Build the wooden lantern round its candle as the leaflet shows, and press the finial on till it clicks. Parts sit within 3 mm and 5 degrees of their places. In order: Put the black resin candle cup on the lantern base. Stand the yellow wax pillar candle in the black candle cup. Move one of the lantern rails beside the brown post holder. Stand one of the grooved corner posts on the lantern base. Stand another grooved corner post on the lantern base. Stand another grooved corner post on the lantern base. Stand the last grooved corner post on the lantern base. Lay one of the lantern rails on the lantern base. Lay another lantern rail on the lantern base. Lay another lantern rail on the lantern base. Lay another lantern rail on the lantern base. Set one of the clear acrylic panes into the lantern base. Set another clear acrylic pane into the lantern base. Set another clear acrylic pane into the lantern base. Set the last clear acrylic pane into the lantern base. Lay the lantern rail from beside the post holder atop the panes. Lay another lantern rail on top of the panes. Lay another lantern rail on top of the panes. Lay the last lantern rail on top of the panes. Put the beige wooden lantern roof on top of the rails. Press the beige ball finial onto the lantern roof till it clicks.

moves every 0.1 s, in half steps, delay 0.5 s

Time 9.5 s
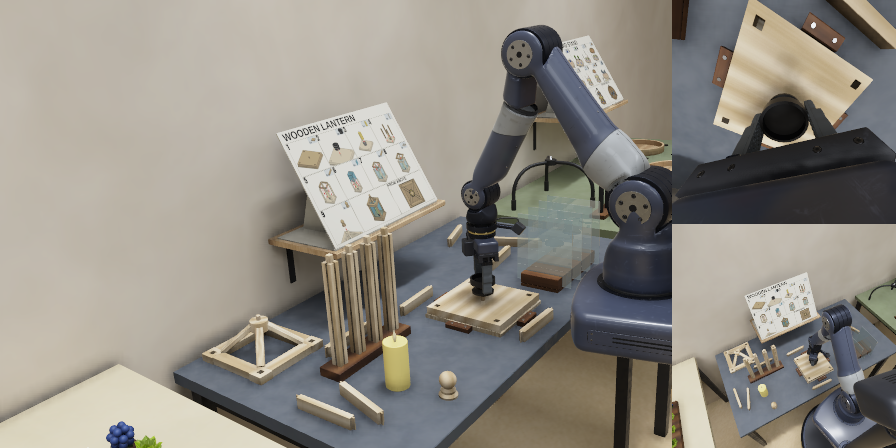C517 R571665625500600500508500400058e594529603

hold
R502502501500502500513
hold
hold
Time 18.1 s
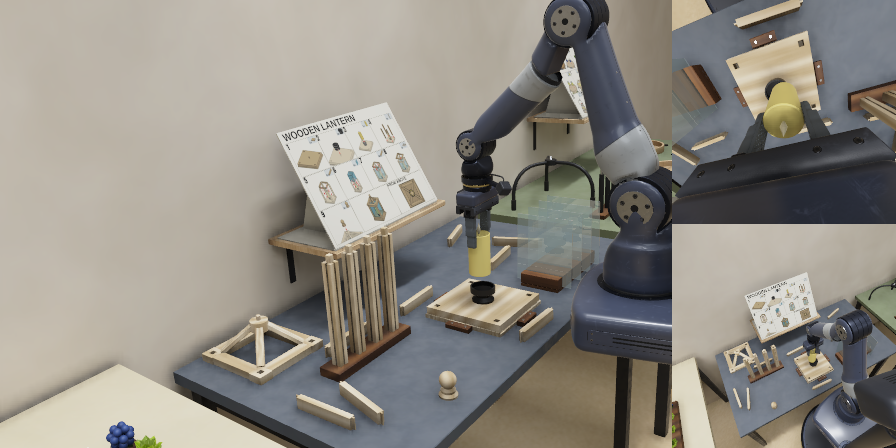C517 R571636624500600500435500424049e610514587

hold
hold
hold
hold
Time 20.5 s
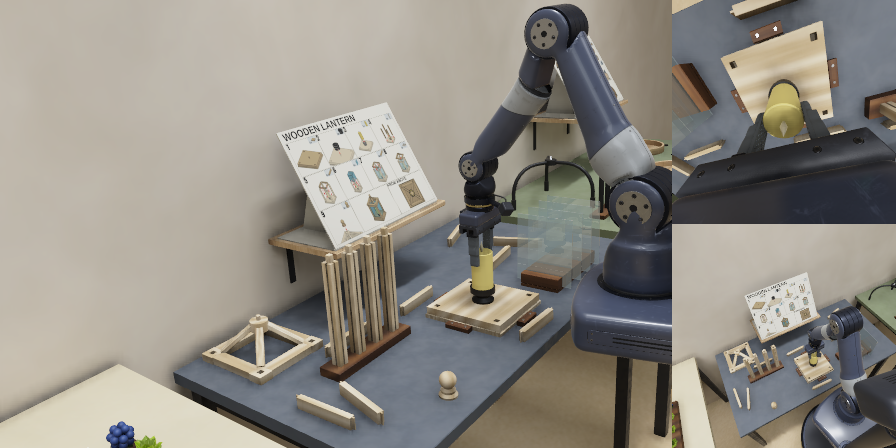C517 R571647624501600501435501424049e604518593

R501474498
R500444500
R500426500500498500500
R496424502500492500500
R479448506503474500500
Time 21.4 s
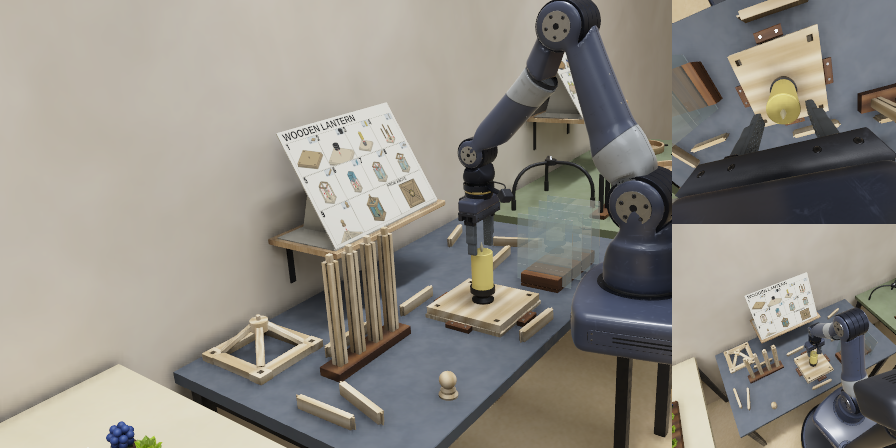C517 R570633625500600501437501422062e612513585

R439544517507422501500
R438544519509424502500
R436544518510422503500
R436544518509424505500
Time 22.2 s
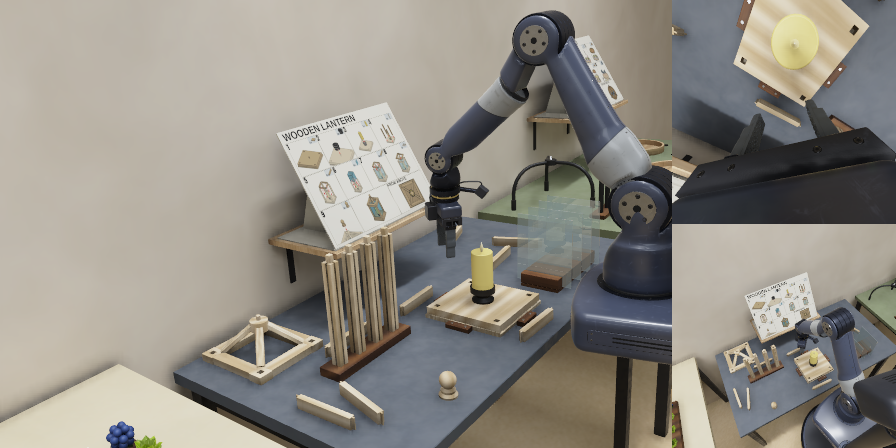C517 R546644632497599511535511407062e594524593

R489550507
R497526503
hold
R503498500
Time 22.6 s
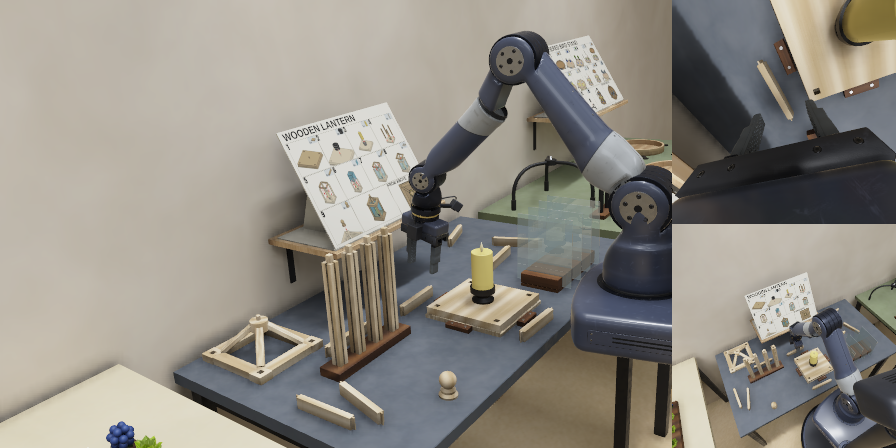C517 R534655635489599512572516432062e583534599

hold
hold
R497524503500500500478
R493550505
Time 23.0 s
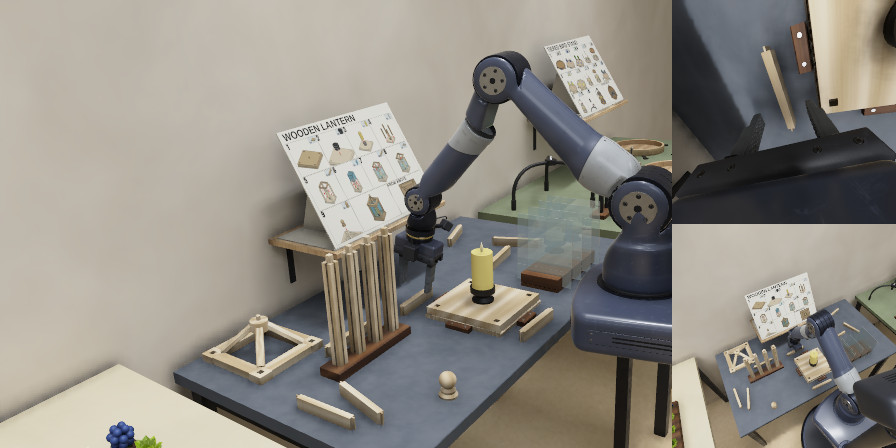C517 R532665636487599511577517439062e580539602

R493552505
R497538503502500501500
R499520502
hold
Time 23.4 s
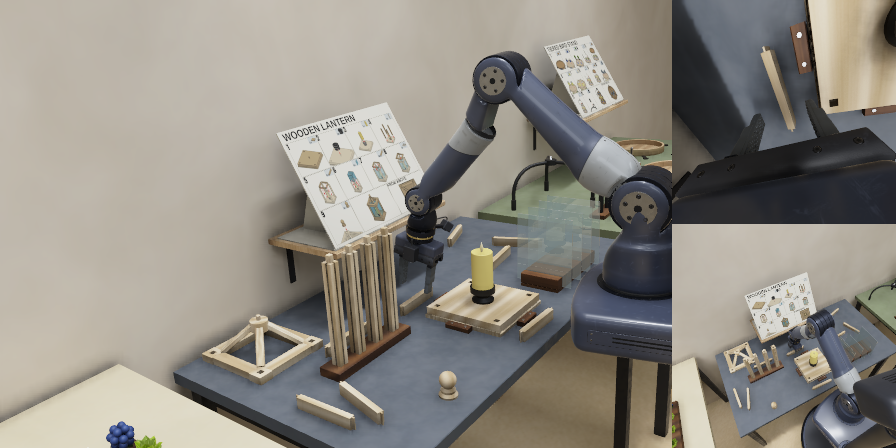C517 R531667636487599511577517439060e579541602

hold
hold
hold
R503498500500500500460
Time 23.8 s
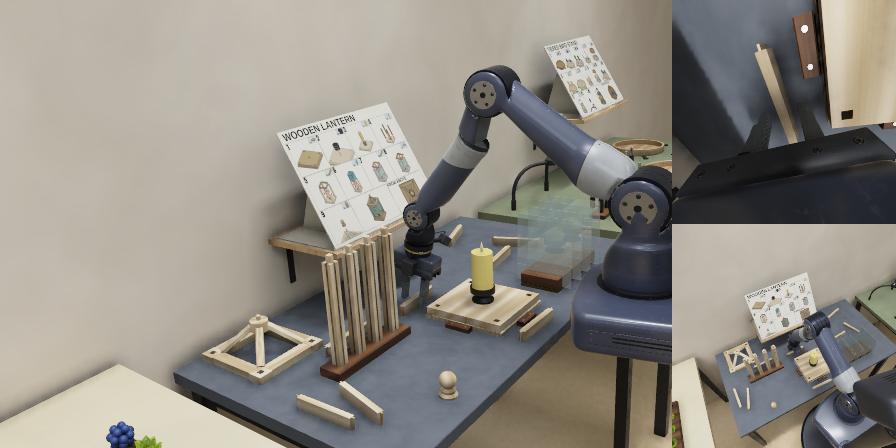C517 R530676637487599511577517439040e575547605

hold
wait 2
R500498500
hold
hold
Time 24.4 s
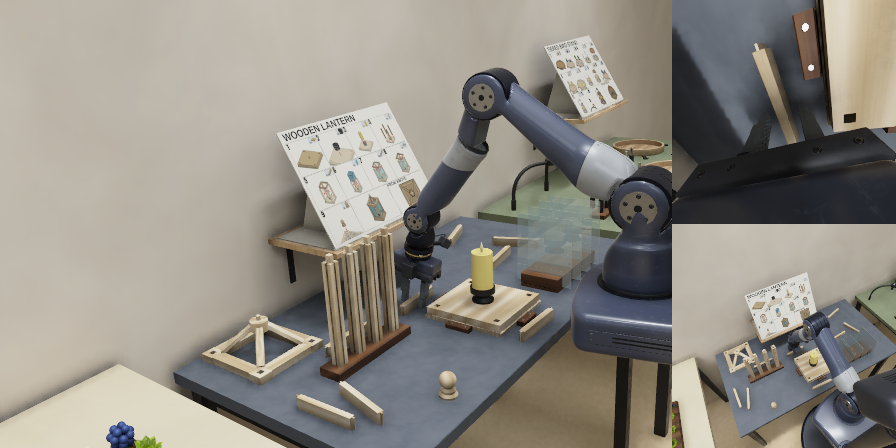C517 R530676637487599511577517439035e575547605

hold
R505476497
R508450494
R509430492
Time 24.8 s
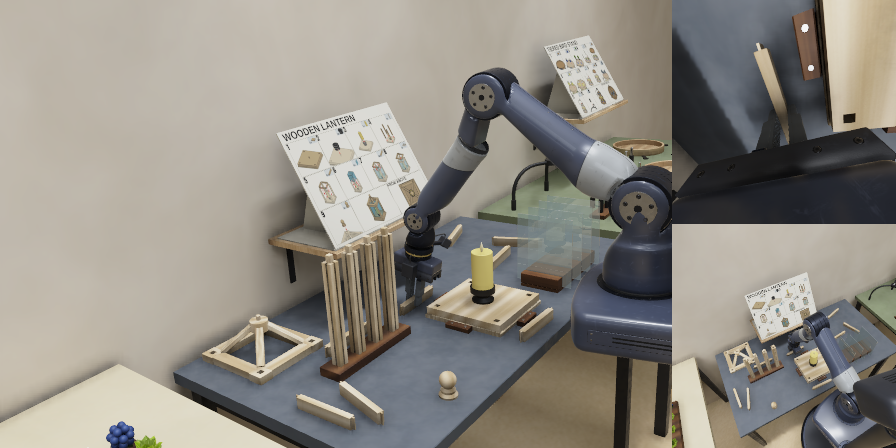C517 R530676637487599511577517439013e575547605

R510426485
R513438456
R514456423
R514480398498500499500
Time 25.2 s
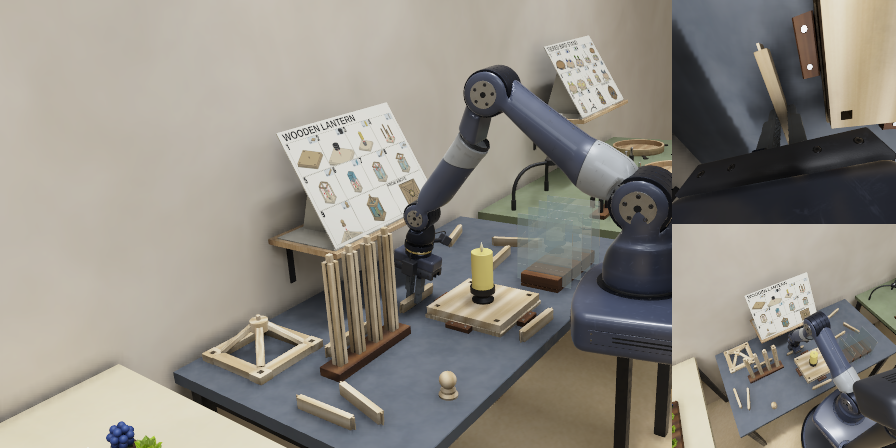C517 R531670637487598511577518439013e577543603

R515496381
R512506372497500497500
R503508373497500495500
R481510378492500491500
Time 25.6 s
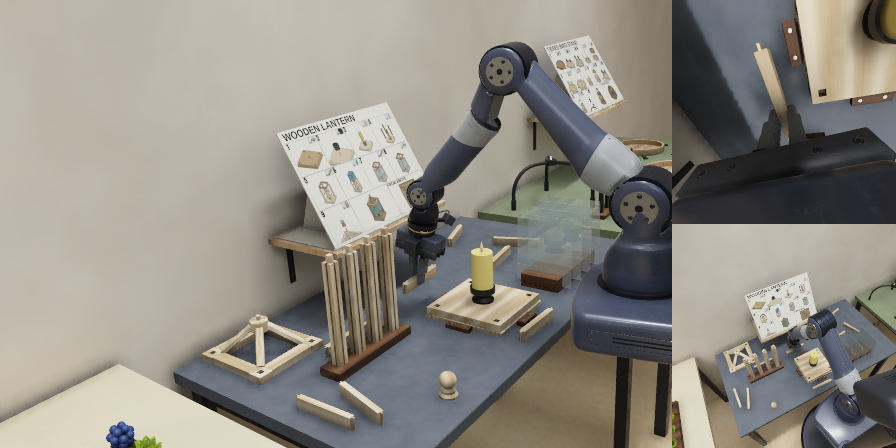C517 R533657624487598511577518439013e583532595

R460512384487500487500
R451528400486500486500
R454542423489500488500
R472546456492500494500
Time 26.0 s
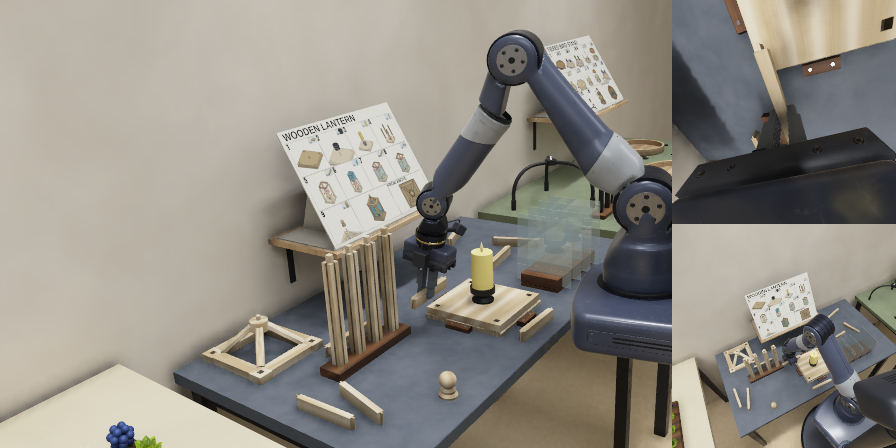C517 R535658597490599510578514438013e582528580

R490540484
R498522499
hold
hold
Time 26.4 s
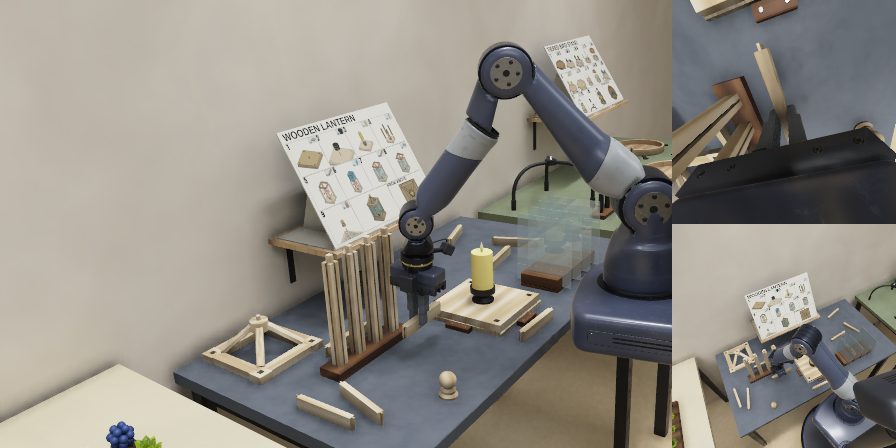C517 R525665577500600502578502438013e572535571

hold
hold
hold
R503506503
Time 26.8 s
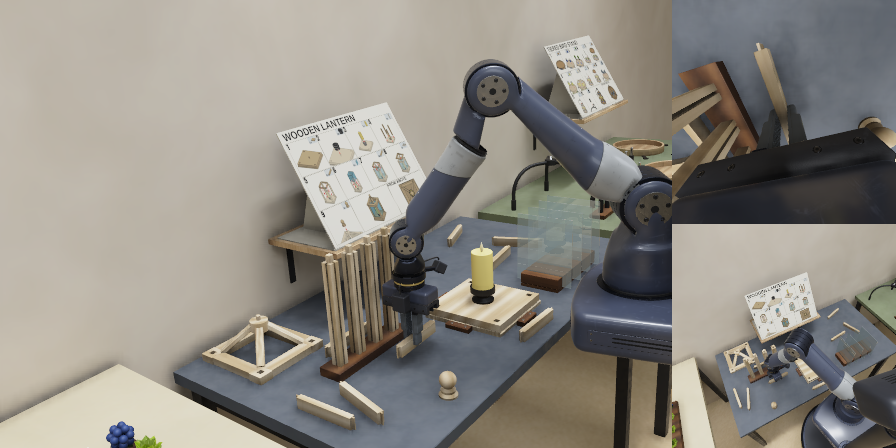C517 R524669576500600501578501438013e568539570

R503514503
R503518503
R502518501
R502516501
R503514500
R503510500
R502508501
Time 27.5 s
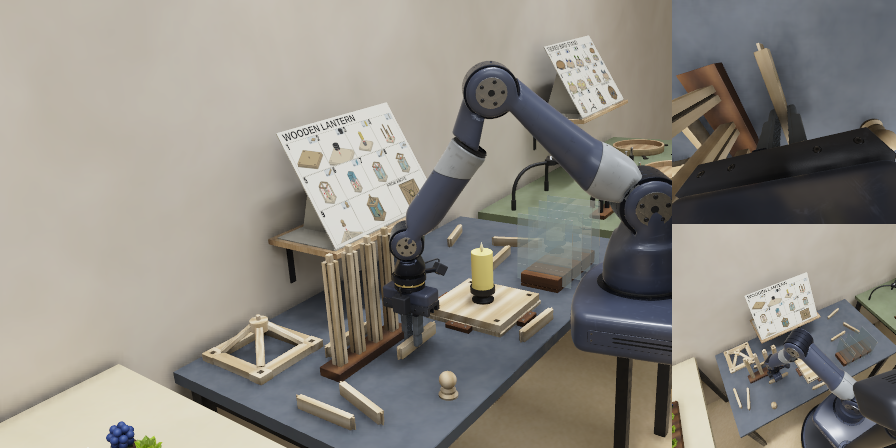C517 R524672576500600501578501438013e566541571

hold
hold
hold
R502502501500500500513
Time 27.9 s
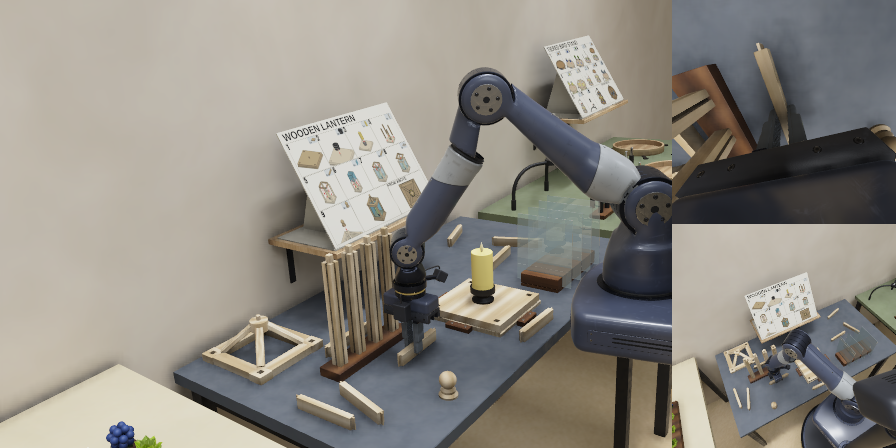C517 R524675576500600501578501438013e564543571

hold
hold
hold
hold
hold
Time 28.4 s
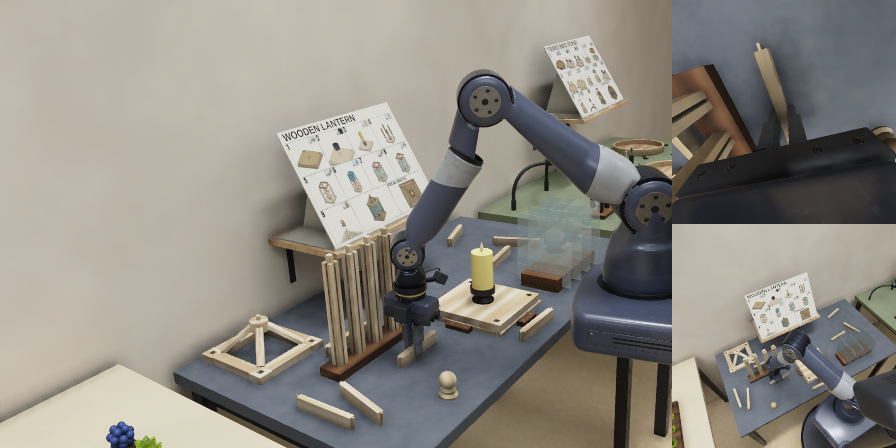C517 R524676576500600501578501438013e564544571

R503476500500500500516
R503448500
R503418503
R503396505
R504382508
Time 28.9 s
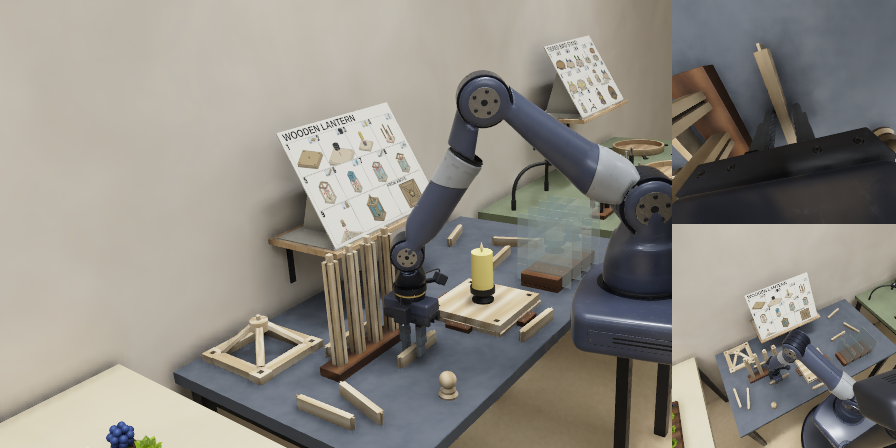C517 R524676576500600501578500438026e564544571

R504380511
R500380516
R495380522
R490382525
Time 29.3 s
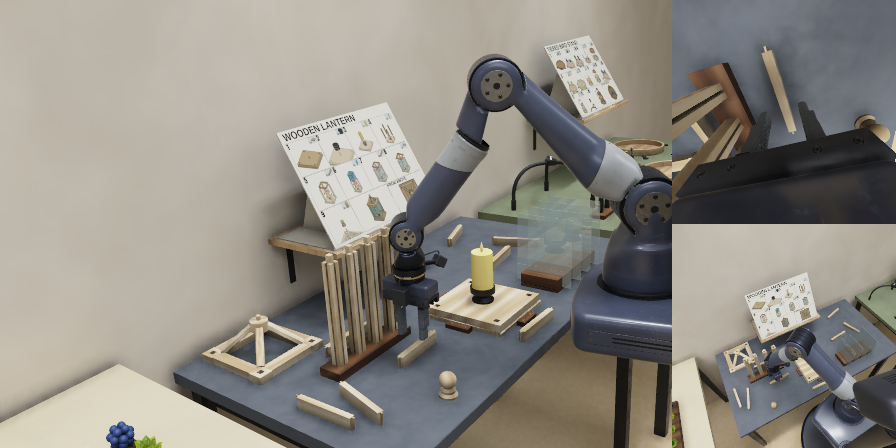C517 R525657577500600501578501438042e573533570

R483382530
R477390543500502500500
R474398554
R472410562498504499500
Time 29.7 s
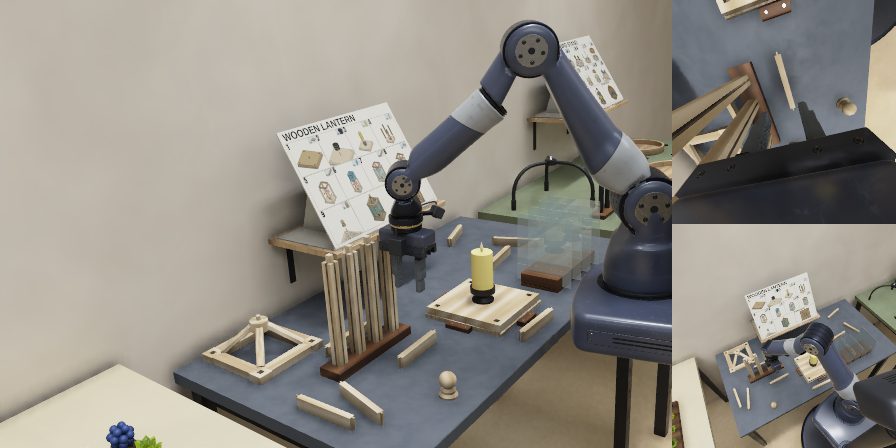C517 R524633580500600501578501438042e588521569

R471430567
R477474556500502500500
R487514538
R495534519
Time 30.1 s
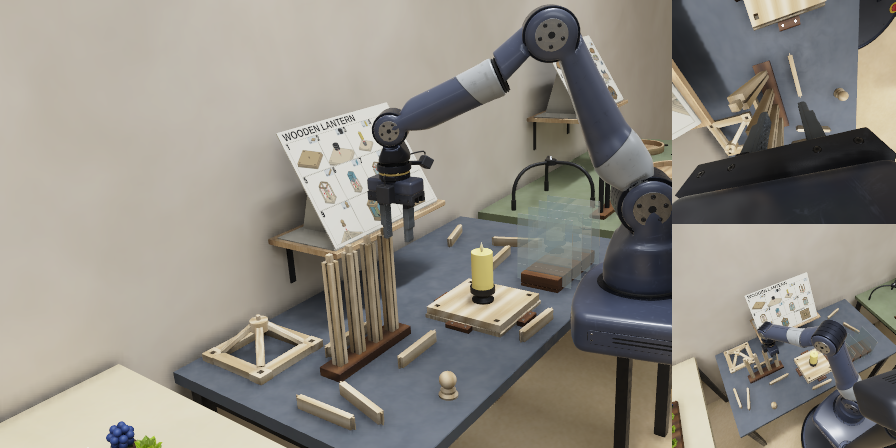C517 R520609589500600501577501437042e595517571

R498536506
R500524500
hold
hold
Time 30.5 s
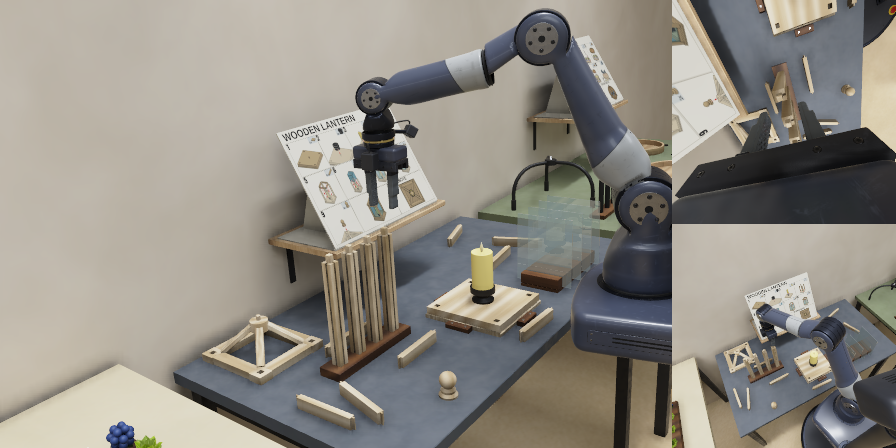C517 R515602601500600500576500435042e592520576

hold
hold
R504522498
R504550498
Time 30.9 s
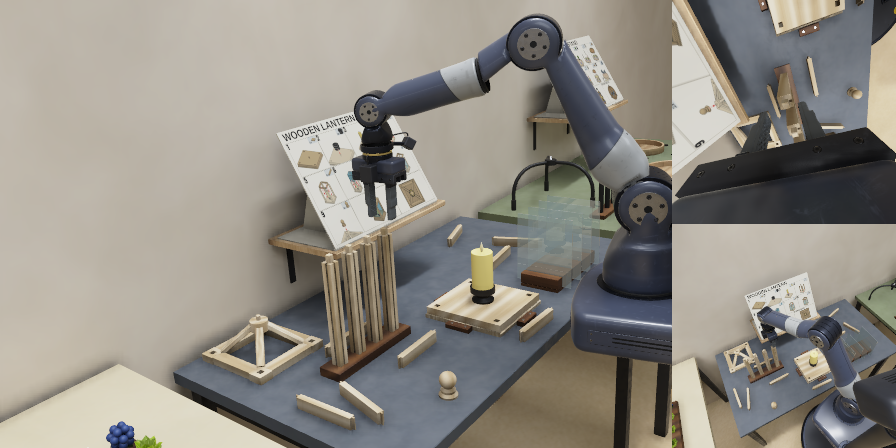C517 R514607601500600500576500435042e590521577

R504572498
R503578500
R502564501
R502540501
R503518500
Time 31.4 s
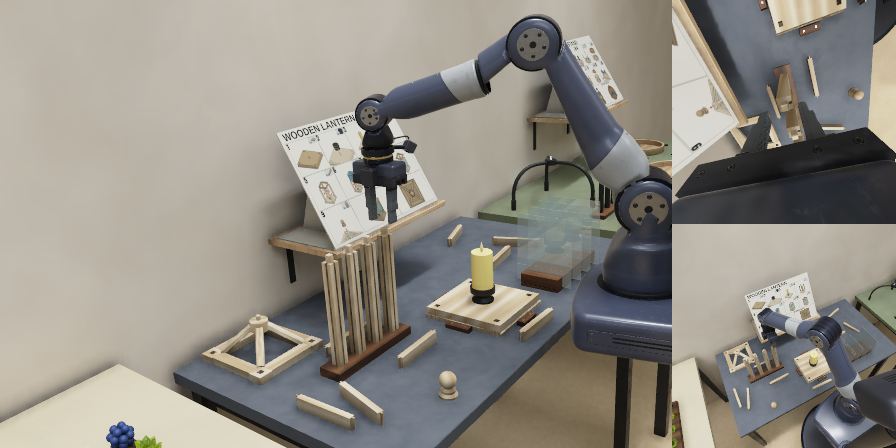C517 R514614601500600501576500435042e589522577

hold
hold
hold
hold
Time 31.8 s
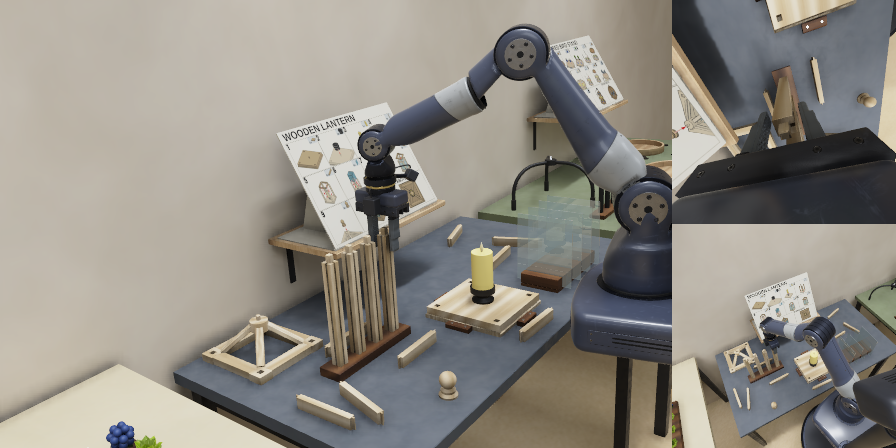C517 R514626601500600500576500435042e584526579

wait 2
R504496501
hold
R502498501
hold
R503500500500500500460
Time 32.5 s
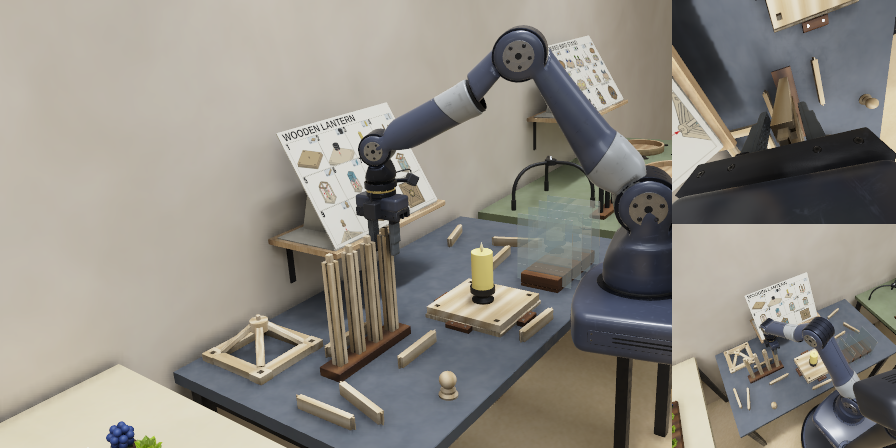C517 R514627601500600501576500435042e584526579

R503498500500500500460
R503498500500500500463
hold
hold
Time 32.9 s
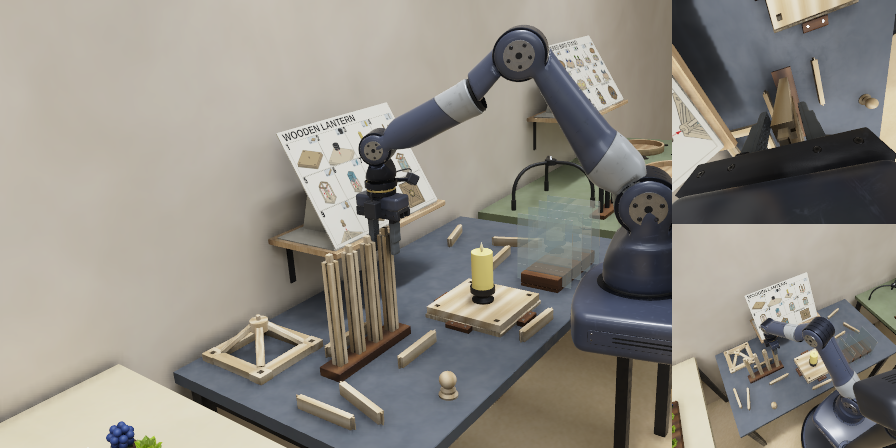C517 R515627601500600500576500435041e584526579

hold
hold
hold
R502476501
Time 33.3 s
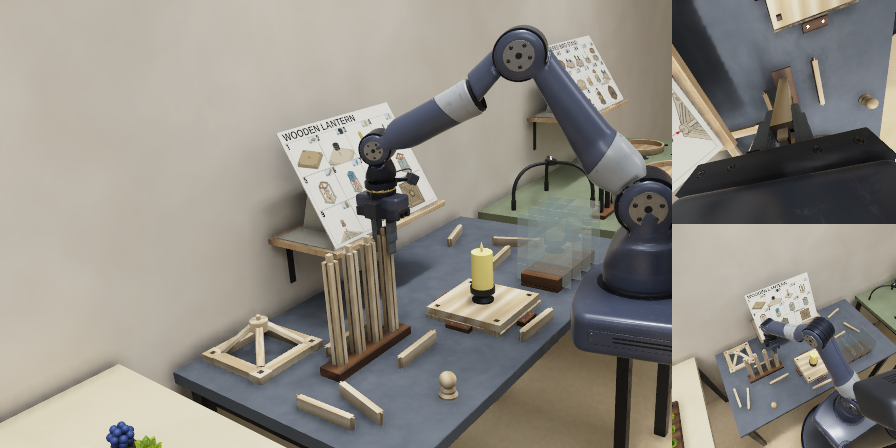C517 R515627601500600501576500435024e584526579

R505452504
R520446517
R540452536
R568468562
R587482580
R595490589
R597492590
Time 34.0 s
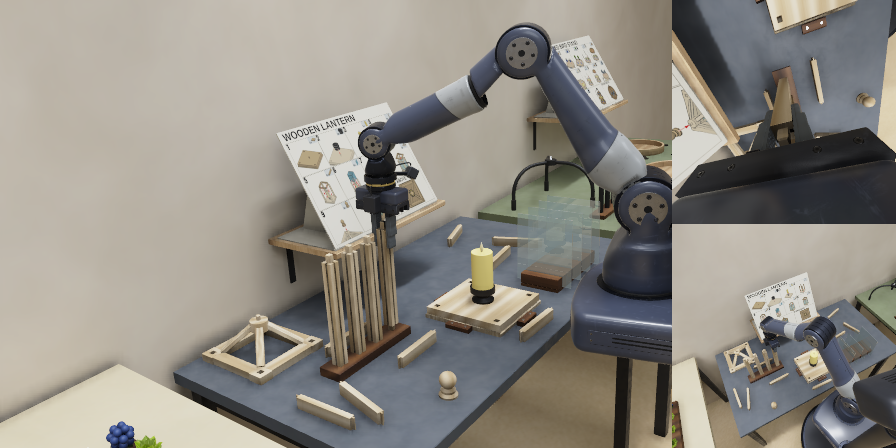C517 R516619603500600501576500435024e588523578

R598488589
R597482587
R597480590
R594484588
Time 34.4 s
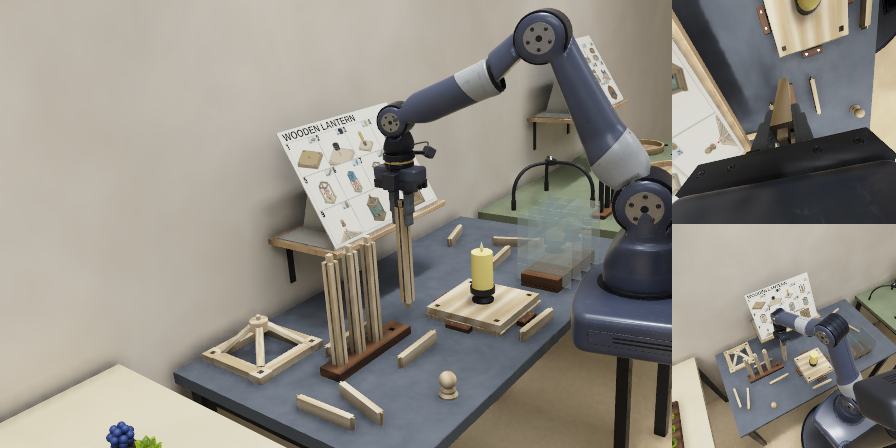C517 R531614616500600500576500435024e599517583

R586500578
R570518566
R542532540
R517536514
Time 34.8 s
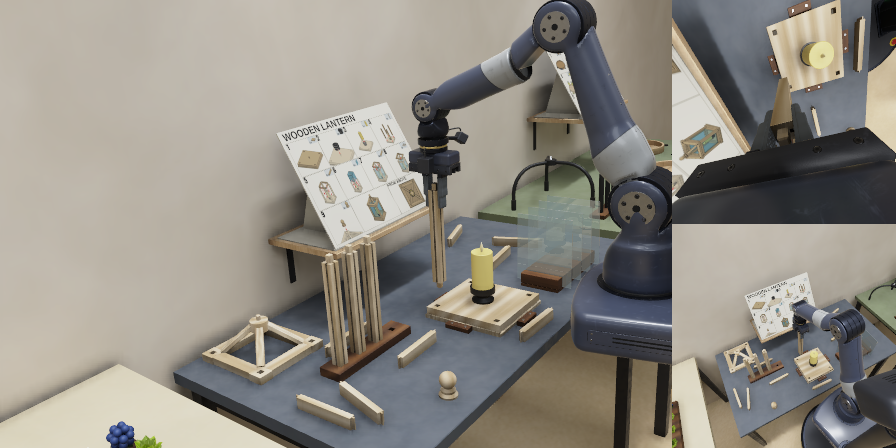C517 R555611638500600500576500435024e610515587

R503522503
R500508500
hold
hold
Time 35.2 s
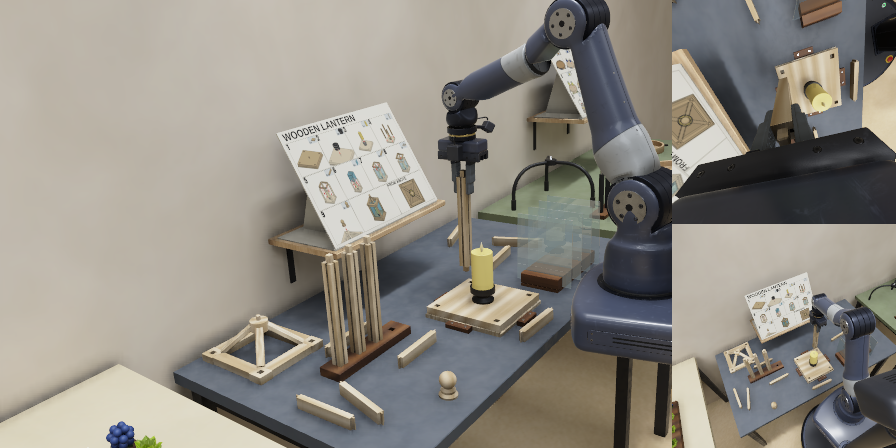C517 R570614652500600500576500435024e614515593

hold
hold
hold
hold
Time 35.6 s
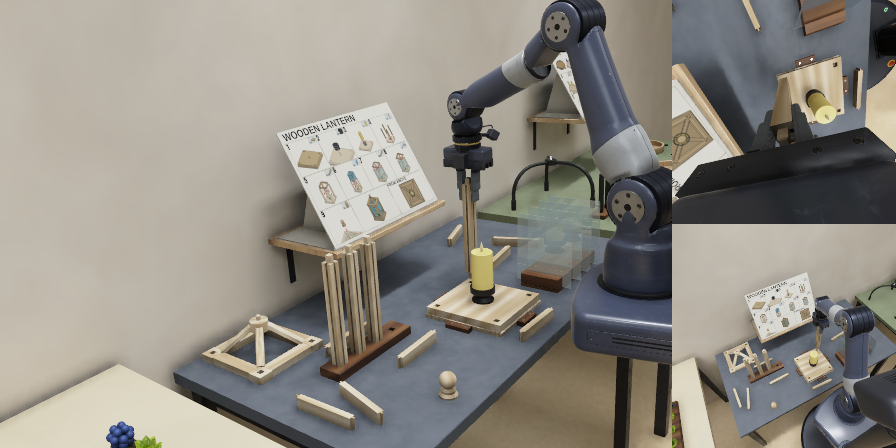C517 R570617652500600500576500435024e613516594

hold
R498506499
R496514499
R497516500
R500516500
R501516498
R501516498
R501516498
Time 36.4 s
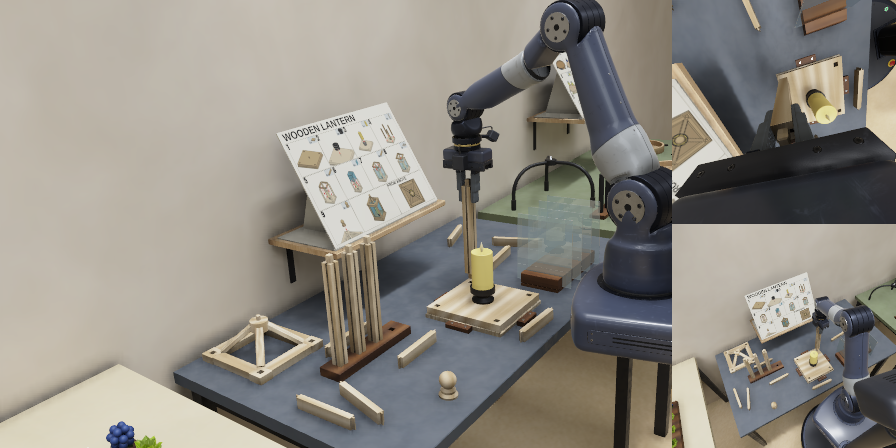C517 R569619652500600500576500435024e612517595

R501516498
hold
hold
hold
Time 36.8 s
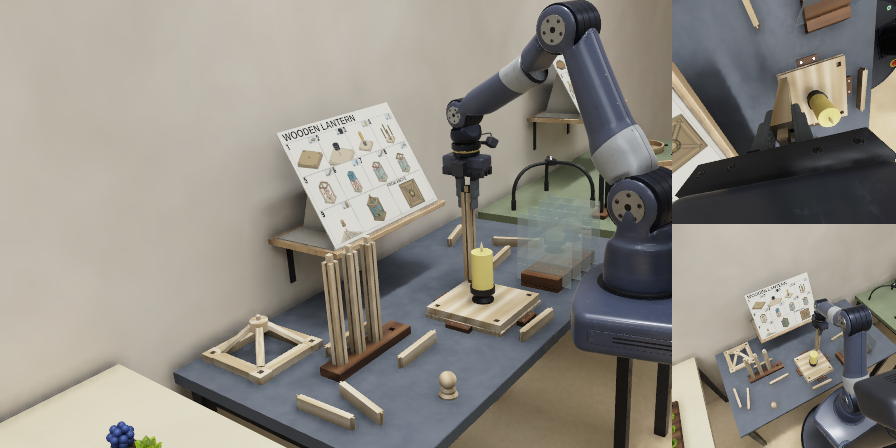C517 R569623652500600500576500435024e611518597

R500502500500500500513
hold
R502502501
hold
hold
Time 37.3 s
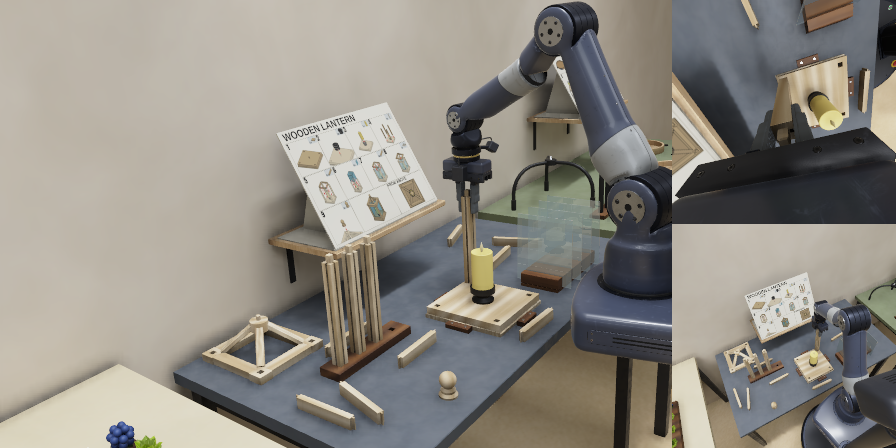C517 R569625652501600500576500435024e610518597

hold
hold
hold
hold
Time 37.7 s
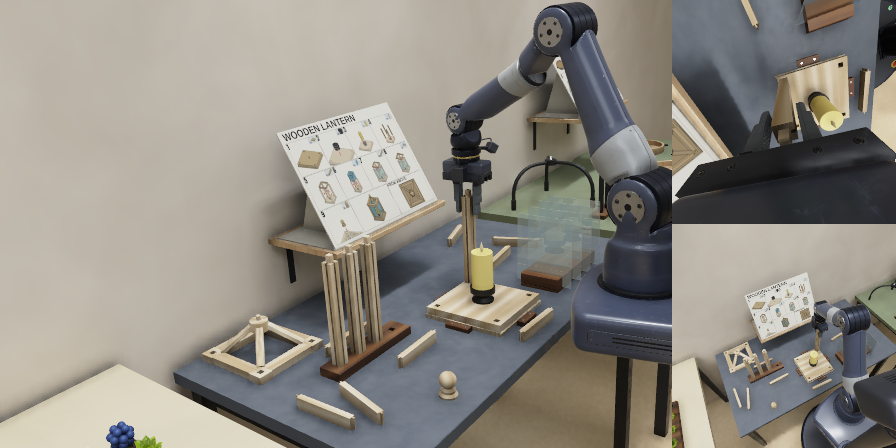C517 R569625652501600500576500435037e610518598

R501474498500500500505
R501444498
R500420497
R495412493
R475420474
R451440449
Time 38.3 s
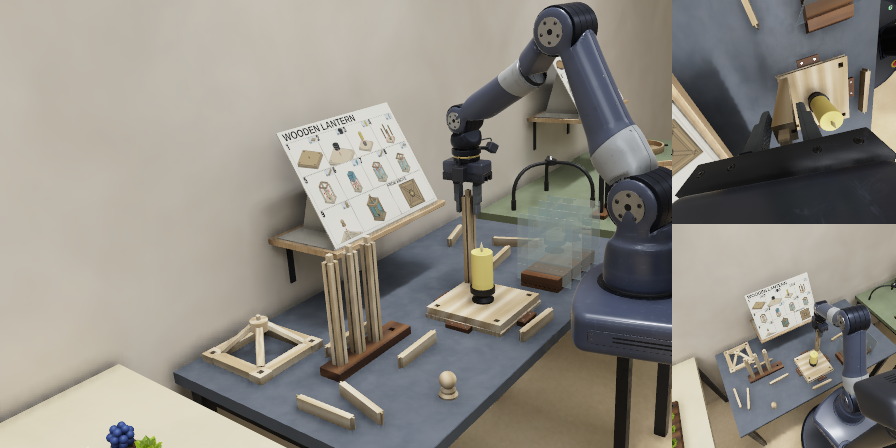C517 R569625652501600500576500435037e611518597

R426462426
R412480412
R407488408
R406488407
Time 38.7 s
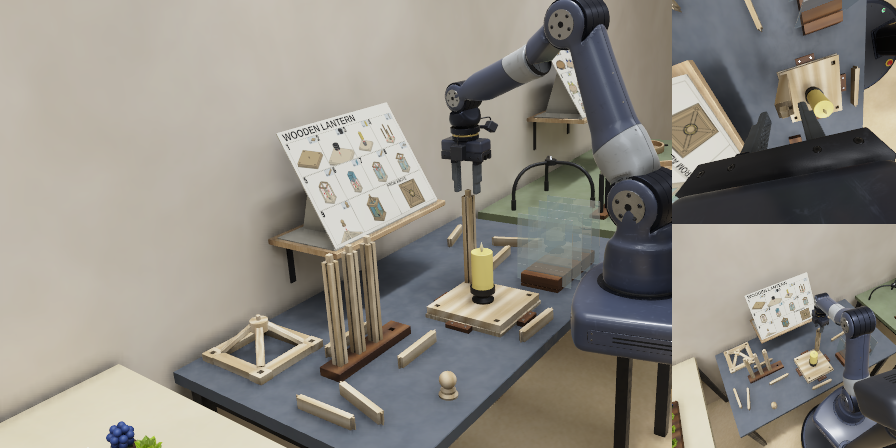C517 R568607651500600501576500435042e615514590

R406490407
R404490408
R407490408
R406490407
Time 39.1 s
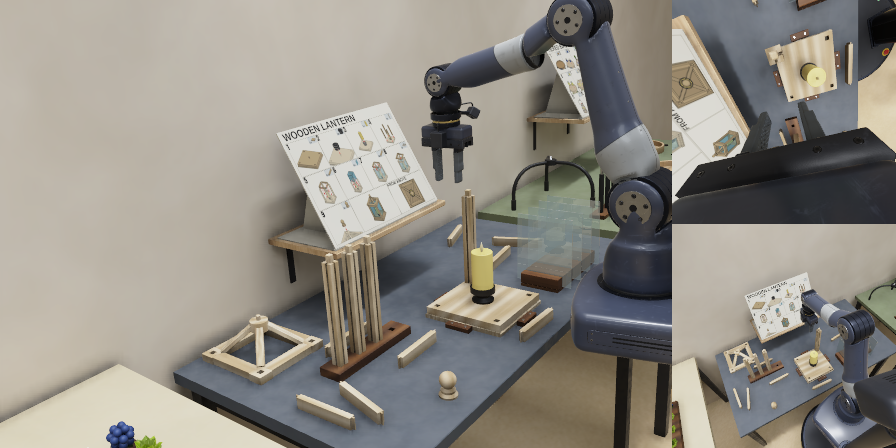C517 R551600634501600501576500435042e610513583

R407492408
R409498409
R428518427
R450540451
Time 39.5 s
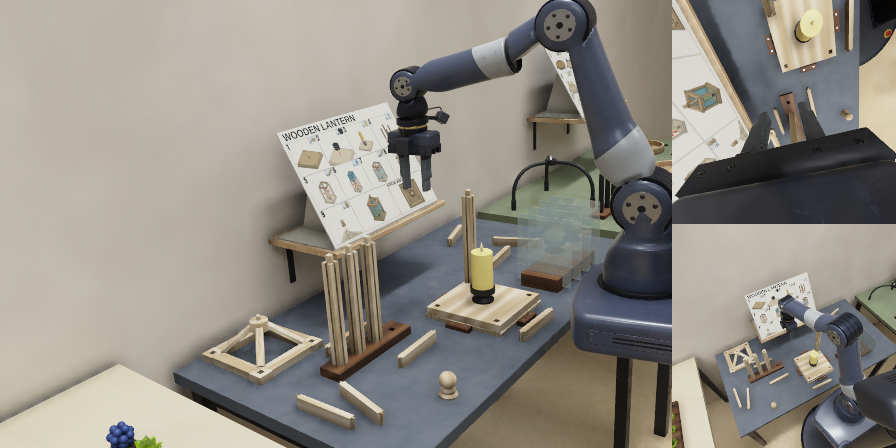C517 R527597611501600501576500435042e600516578

R475550477
R495544493
R502526501
hold
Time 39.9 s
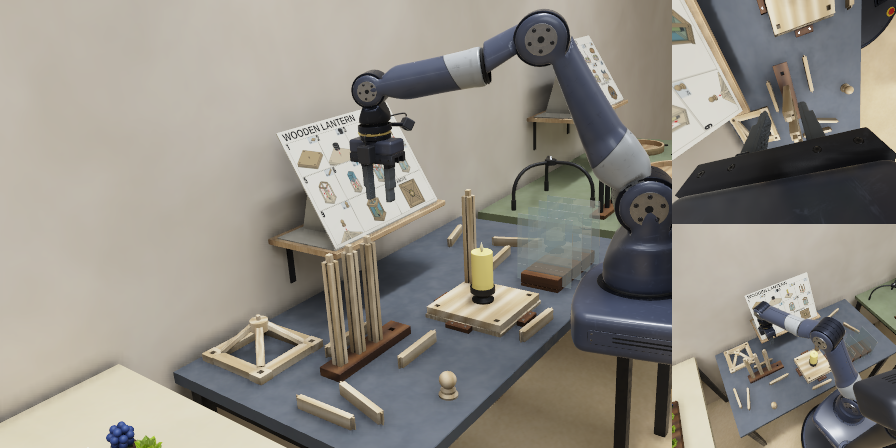C517 R508598593501600501576500435042e588522573

hold
R504498501
hold
hold
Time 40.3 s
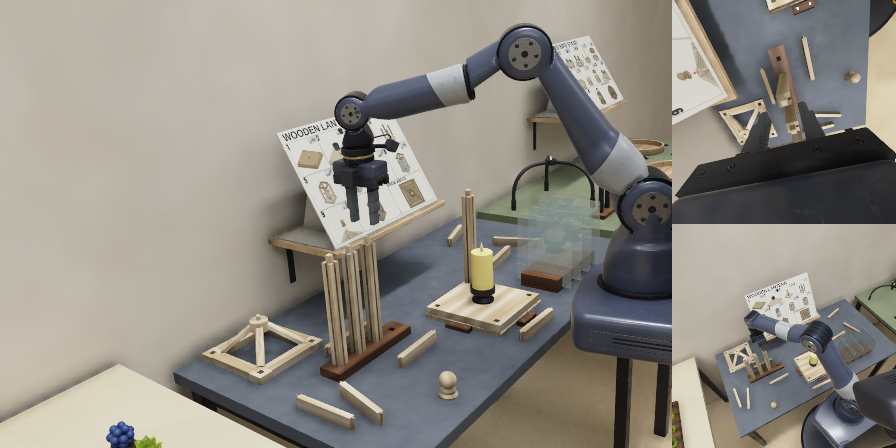C517 R505606589501600501576500435042e583525573

hold
hold
hold
R504498501
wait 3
R504522501
R504550501
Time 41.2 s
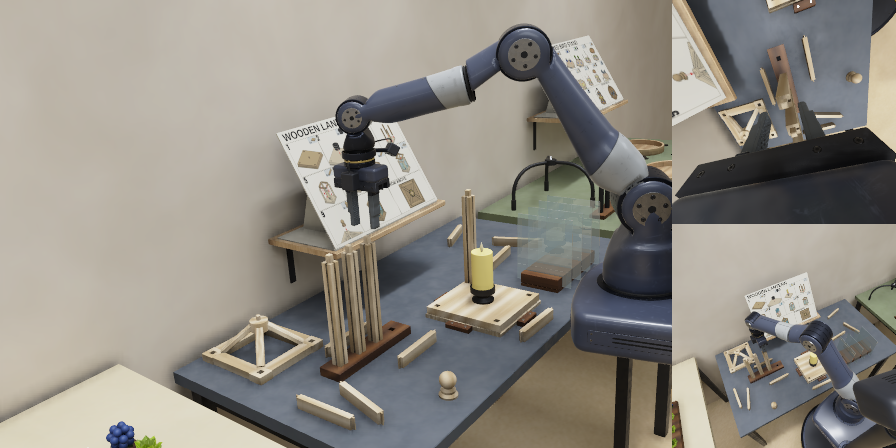C517 R505607590500600501576500435042e583525573

R502570501
R502578501
R503562500
R503538500
R503518500
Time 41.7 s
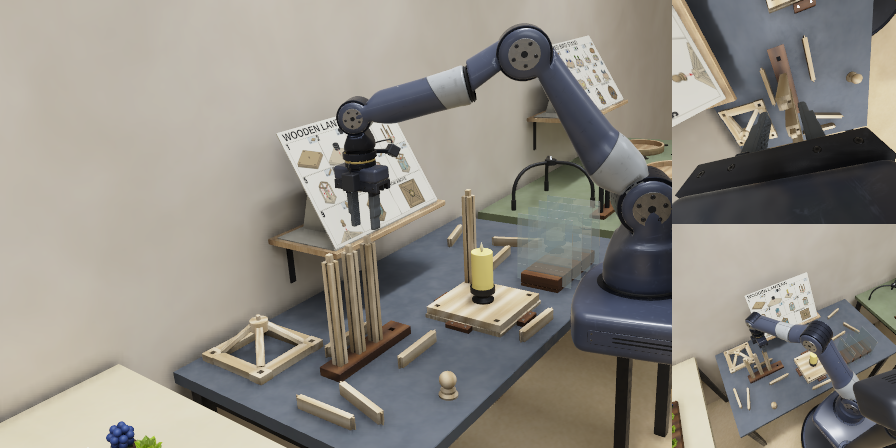C517 R505610590500600501576500435042e582526573

hold
hold
hold
R502498501502500501460
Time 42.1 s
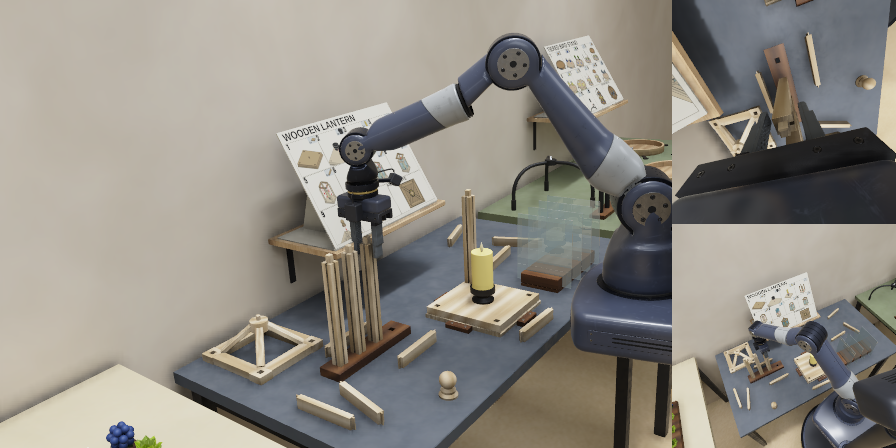C517 R505625590501600501576500435042e578529574

R502498501502500501460
R503498500500500500462
hold
hold
hold
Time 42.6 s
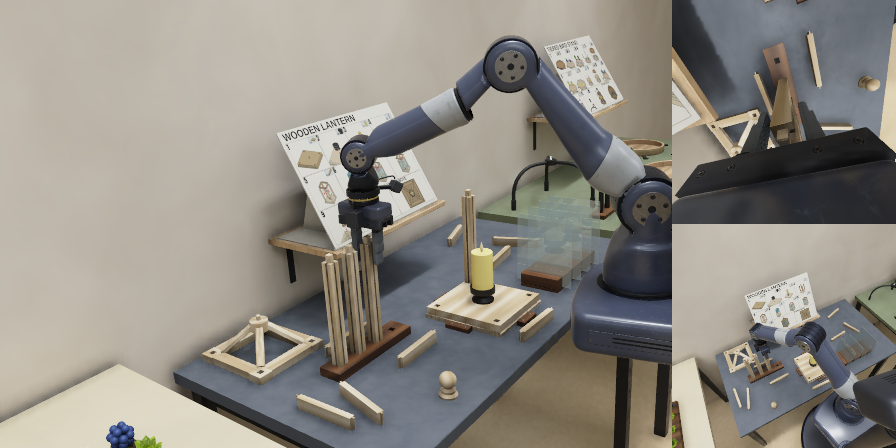C517 R505627590500600501576500435042e578529574

hold
hold
R502474501
R506452502499502502500
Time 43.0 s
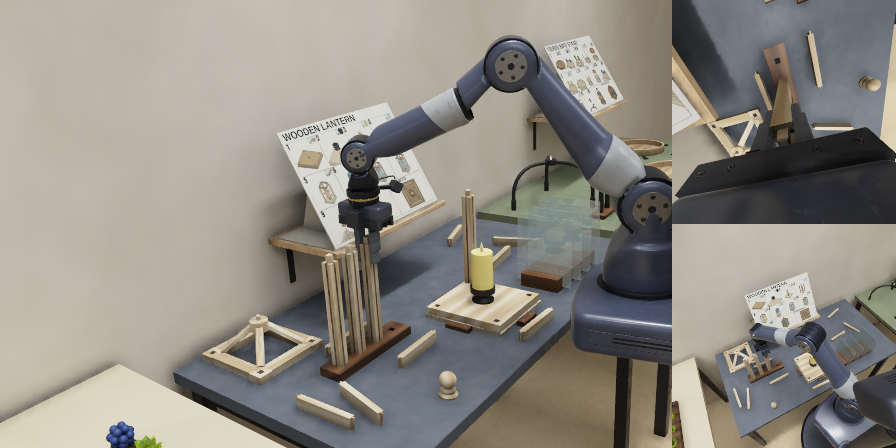C517 R505627590500600501576500435024e578529574

R528442507499512502500
R554444513500524500500
R587456520500538500500
R615474527500550500500
R627484532498554499500
R628488533500556497500
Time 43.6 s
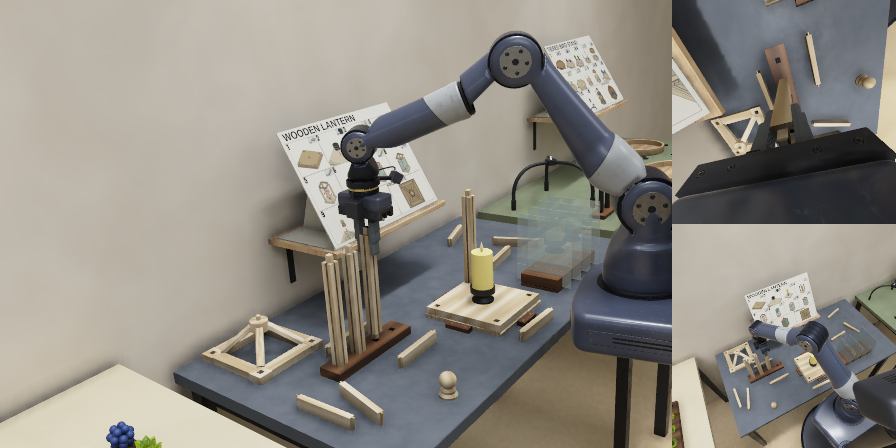C517 R509617591499600501572501430024e582526574

R628492533500558497500
R627492532501556498500
R629492532501556498500
R628492533498558499500
